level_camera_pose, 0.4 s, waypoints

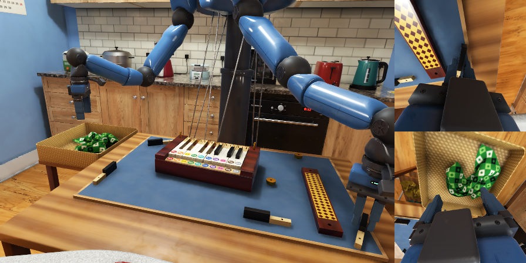R -465 288 1001, 0 100 0, -15 0 99, 94. L 384 361 454, 0 100 0, 78 0 -62, 19. Base. Camera 401, 1 33 94, 100 -3 0
R384572500500600500485500599094 L596590363500600500578500438019 B500500500

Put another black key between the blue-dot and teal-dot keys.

L596591363500600500578500438019
